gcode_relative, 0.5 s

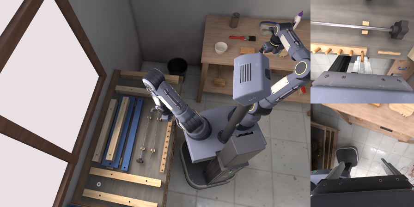R 355 -371 400, 0 0 -100, 0 -100 0, 110. L 223 296 78, -8 -19 -98, 92 -38 0, 8. Base. Camera -368 391 1517, 46 -1 -89, -20 -98 -9

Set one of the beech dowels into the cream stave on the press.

T1 G91 G1 X0.2 Y0.0 Z-0.1
T2 G91 G1 X0.2 Y0.4 Z9.5 A0.0 B0.0 C0.0 S0.0
